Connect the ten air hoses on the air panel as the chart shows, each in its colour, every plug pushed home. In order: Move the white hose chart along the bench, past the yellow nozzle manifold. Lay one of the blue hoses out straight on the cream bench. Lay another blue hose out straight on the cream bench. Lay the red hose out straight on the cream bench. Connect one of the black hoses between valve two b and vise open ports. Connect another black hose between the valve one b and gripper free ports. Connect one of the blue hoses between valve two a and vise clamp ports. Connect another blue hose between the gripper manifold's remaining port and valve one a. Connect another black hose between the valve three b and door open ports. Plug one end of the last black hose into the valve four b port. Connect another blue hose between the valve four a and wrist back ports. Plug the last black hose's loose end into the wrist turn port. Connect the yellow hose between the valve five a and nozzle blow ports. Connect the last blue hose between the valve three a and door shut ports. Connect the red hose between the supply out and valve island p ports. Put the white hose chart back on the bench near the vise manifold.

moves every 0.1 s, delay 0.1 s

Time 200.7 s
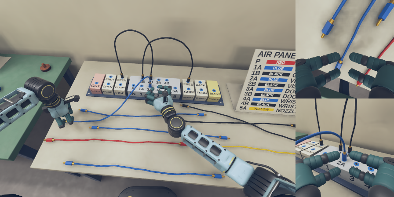C554 R507636362466509594594495534015t519484609i519516609m481516609r481484609e577615256 L406654333500600500541500409015t519515609i519484609m481484609r481515609e381583262 E500554

L500500499500507500500
L500501499500515501500
L499502500500521501500
L500502500500524501500
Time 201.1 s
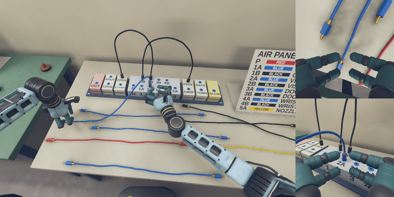C554 R507636362466509594594495534015t519484609i519516609m481516609r481484609e577615256 L406654333500600500533500406016t519516609i519484609m481484609r481516609e381583262 E500554

L500502500500524500500
L500502500500523500500
L499501499500517500500
hold
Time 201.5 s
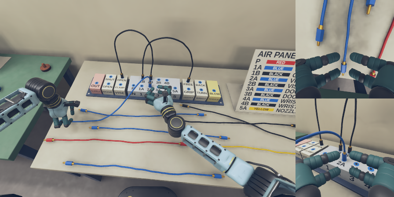C554 R507636362466509594594495534015t519484609i519516609m481516609r481484609e577615256 L406655333500600500507500400016t519516609i519484609m481484609r481516609e381582262 E500554

L500500499
hold
hold
hold
L501508498500501500500
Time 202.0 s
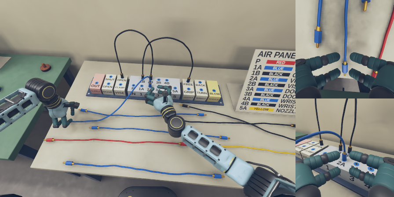C554 R507636362466509594594495534015t519484609i519516609m481516609r481484609e577615256 L405656333500600500501500400016t519516609i519484609m481484609r481516609e381582262 E500554

L501516498
L501522498
L501522499
L501519499
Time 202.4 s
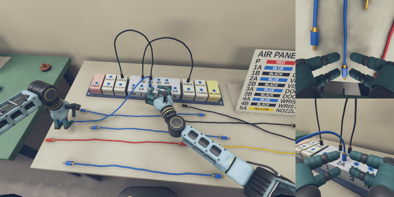C554 R507636362466509594594495534015t519484609i519516609m481516609r481484609e577615256 L405660333500600500501500400016t519516609i519484609m481484609r481516609e382584263 E500554

L501514498
L501508498
hold
L501501499
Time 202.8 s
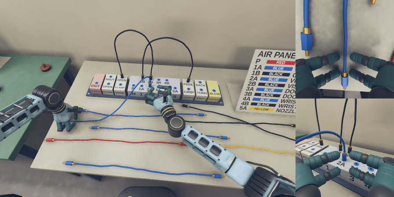C554 R507636362466509594594495534015t519484609i519516609m481516609r481484609e577615256 L405665332500600500500500400016t519516609i519484609m481484609r481516609e383586263 E500554

hold
hold
Lt500495500i500505500m500505500r500495500
hold
hold
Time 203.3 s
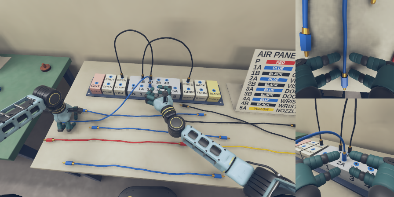C554 R506636362466509594594495534015t519484609i519516609m481516609r481484609e577615257 L405665333500600500500500400011t519514609i519486608m481486609r481514609e383586263 E500554

Lt500496501i500504501m500504501r500496501
Lt500496501i500504501m500504501r500496501
Lt500496501i500504501m500500501r500500501
Lt500495500i500505500m500499500r500501500
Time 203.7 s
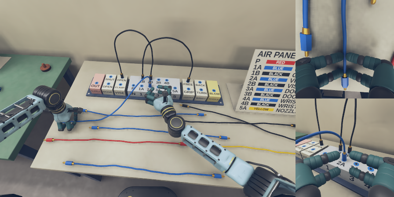C554 R506636362466508594594495534015t519484609i519516609m481516609r481484609e576615257 L405665333500600500500500400002t519509609i519491609m481490609r481510609e383586263 E500554

Lt500495500i500505500
Lt500496497i500506496m500507496r500493496
Lt500490490i500516486m500517487r500483487
Lt500485484i500522476m500523478r500478478
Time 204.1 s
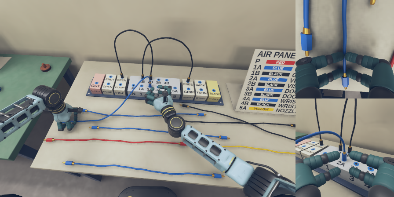C554 R506636363466508594594495534015t519484609i519516609m481516609r481484609e576615257 L405665333500600500500500400000t519507610i519491610m481491609r481509609e383586263 E500554

Lt500484484i500523475m500522477r500478477
Lt500486487i500520479m500520481r500481481
Lt500488489i500518483m500517484r500483484
Lt500489491i500516486m500515487r500485487
Lt500491493i500513489m500513490r500487490
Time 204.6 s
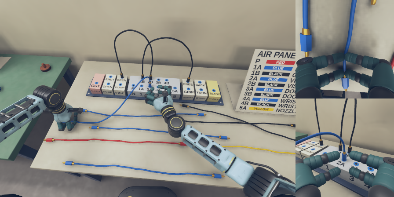C554 R506636362466508594594495534015t519484609i519516609m481516609r481484609e576615257 L405665333500600500500500400000t519507609i519493609m481492608r481508608e383586263 E500554

Lt500493494i500511491m500510492r500490492
Lt500494496i500508494m500508495r500493495
Lt500496497i500505496m500505497r500495497
Lt500497498i500504497m500504498r500497498
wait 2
L500500499
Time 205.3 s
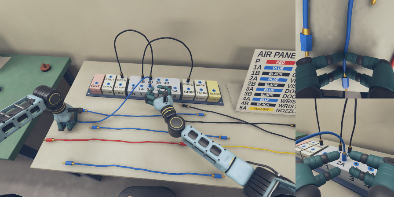C554 R506636362466508594594495534015t519484609i519516609m481516609r481484609e576615257 L405665333500600500500500400000t519507609i519492609m481491609r481509609e383586263 E500554

L500496499
L500491499
L501485499
L503481499
